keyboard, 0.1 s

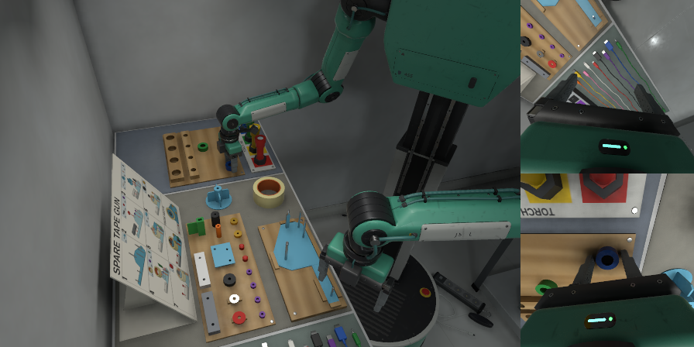R -102 913 1097, 0 100 1, 43 1 -90, 52. L 185 676 423, 0 100 0, 82 0 -57, 110. Base. Camera 929, 1 66 75, 100 -1 0

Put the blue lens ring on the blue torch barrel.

R> w1 x15
